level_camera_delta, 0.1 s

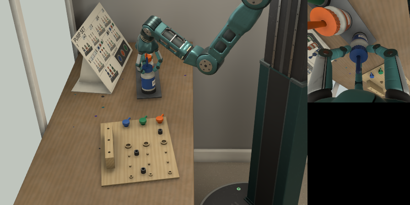R -74 969 1695, -4 100 2, 38 3 -93, 44, tips 0 -30 151, 27 15 152, -25 15 151. Base. Camera 1094, -3 56 83, 100 5 0

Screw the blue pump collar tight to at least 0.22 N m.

R500500501501455501495t500502499i495497499m503498500 B500500500
